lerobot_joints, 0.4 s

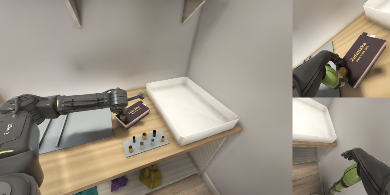R joints 90 82 -61 133 -99 87 -130, 378 -303 242, 0 0 -100, 100 0 0, 96, tips 15 -12 123, 21 106 124, 4 106 125, -13 107 122, -28 104 102. L joints 75 63 -82 117 45 -94 99, 469 330 70, 0 0 -100, -70 -72 0, 34, tips 15 -22 124, 24 -71 125, 6 -71 125, -10 -40 66, -21 -40 59. Torso joints 342. Base. Camera 101 33 545, 73 31 -61, 39 -92 0
{"right_j1.pos": 89.7, "right_j2.pos": 82.0, "right_j3.pos": -61.2, "right_j4.pos": 133.5, "right_j5.pos": -99.4, "right_j6.pos": 87.3, "right_j7.pos": -129.6, "right_grip.pos": 100, "right_thumb_x.pos": 14.9, "right_thumb_y.pos": -12.0, "right_thumb_z.pos": 123.1, "right_index_x.pos": 21.1, "right_index_y.pos": 105.7, "right_index_z.pos": 124.2, "right_middle_x.pos": 4.0, "right_middle_y.pos": 106.3, "right_middle_z.pos": 125.3, "right_ring_x.pos": -12.5, "right_ring_y.pos": 106.7, "right_ring_z.pos": 121.6, "right_little_x.pos": -28.1, "right_little_y.pos": 104.4, "right_little_z.pos": 102.2, "left_j1.pos": 74.6, "left_j2.pos": 62.6, "left_j3.pos": -82.2, "left_j4.pos": 117.2, "left_j5.pos": 44.7, "left_j6.pos": -94.3, "left_j7.pos": 99.4, "left_grip.pos": 36, "left_thumb_x.pos": 15.4, "left_thumb_y.pos": -22.0, "left_thumb_z.pos": 124.1, "left_index_x.pos": 24.0, "left_index_y.pos": -71.1, "left_index_z.pos": 125.1, "left_middle_x.pos": 5.8, "left_middle_y.pos": -71.3, "left_middle_z.pos": 124.9, "left_ring_x.pos": -9.9, "left_ring_y.pos": -40.0, "left_ring_z.pos": 65.7, "left_little_x.pos": -21.5, "left_little_y.pos": -39.6, "left_little_z.pos": 59.0, "t1.pos": 342.5, "forward.pos": 0.0, "left.pos": 0.0, "turn_left.pos": 0.0}

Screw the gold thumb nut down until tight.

{"right_j1.pos": 89.6, "right_j2.pos": 82.0, "right_j3.pos": -61.2, "right_j4.pos": 133.4, "right_j5.pos": -99.4, "right_j6.pos": 87.2, "right_j7.pos": -129.6, "right_grip.pos": 100, "right_thumb_x.pos": 14.9, "right_thumb_y.pos": -12.0, "right_thumb_z.pos": 123.1, "right_index_x.pos": 21.1, "right_index_y.pos": 105.6, "right_index_z.pos": 124.2, "right_middle_x.pos": 3.9, "right_middle_y.pos": 106.3, "right_middle_z.pos": 125.3, "right_ring_x.pos": -12.6, "right_ring_y.pos": 106.7, "right_ring_z.pos": 121.6, "right_little_x.pos": -28.2, "right_little_y.pos": 104.3, "right_little_z.pos": 102.2, "left_j1.pos": 74.3, "left_j2.pos": 59.3, "left_j3.pos": -81.4, "left_j4.pos": 114.8, "left_j5.pos": 45.6, "left_j6.pos": -100.8, "left_j7.pos": 106.2, "left_grip.pos": 35, "left_thumb_x.pos": 15.5, "left_thumb_y.pos": -21.7, "left_thumb_z.pos": 124.1, "left_index_x.pos": 23.6, "left_index_y.pos": -70.8, "left_index_z.pos": 125.0, "left_middle_x.pos": 5.7, "left_middle_y.pos": -71.4, "left_middle_z.pos": 124.9, "left_ring_x.pos": -9.9, "left_ring_y.pos": -39.9, "left_ring_z.pos": 65.7, "left_little_x.pos": -21.3, "left_little_y.pos": -39.6, "left_little_z.pos": 58.8, "t1.pos": 342.5, "forward.pos": -0.1, "left.pos": 0.0, "turn_left.pos": 0.0}
